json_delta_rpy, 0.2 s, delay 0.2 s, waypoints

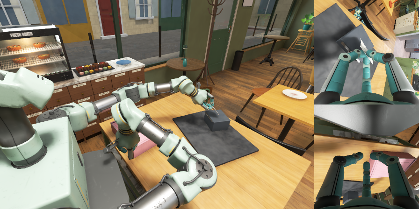R 276 117 156, 0 20 -98, 14 97 20, 20, tips 0 -18 147, 15 9 146, -15 9 147. L 814 220 169, 73 -21 -64, 62 -18 76, 0, tips 0 8 146, 6 -4 144, -5 -4 144. Base. Camera 182 -350 687, 37 76 -54, 90 -44 0

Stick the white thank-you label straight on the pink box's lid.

{"right": {"position": {"x": -0.4, "y": 0.5, "z": 0.0}, "rotation": {"roll": 0.1, "pitch": 0.0, "yaw": 0.2}, "thumb": {"thumb_x": 0.0, "thumb_y": -0.2, "thumb_z": 0.1}, "index": {"index_x": 0.5, "index_y": -0.4, "index_z": -0.1}, "middle": {"middle_x": 0.1, "middle_y": 0.2, "middle_z": -0.3}}, "left": {"position": {"x": -0.5, "y": 0.2, "z": 24.3}, "rotation": {"roll": 0.0, "pitch": -0.1, "yaw": 0.0}, "grip": 0.01, "thumb": {"thumb_x": 0.0, "thumb_y": -14.1, "thumb_z": -8.3}, "index": {"index_x": -13.3, "index_y": 8.4, "index_z": -9.3}, "middle": {"middle_x": 13.9, "middle_y": 8.9, "middle_z": -9.9}}, "base": {"forward": -0.2, "left": 0.7, "turn_left": 0.0}}
